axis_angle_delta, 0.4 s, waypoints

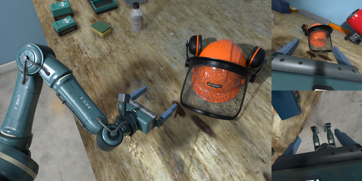R 416 23 312, 0 0 -100, 0 -100 0, 110. L 412 541 199, 36 91 -19, 93 -36 4, 110. Camera 555 93 827, -27 57 -78, 93 35 -8

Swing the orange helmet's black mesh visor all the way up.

right position: 0.0 0.0 0.0
left position: 3.6 1.2 -3.1; rotation: 0.52 0.68 -0.52 36.8
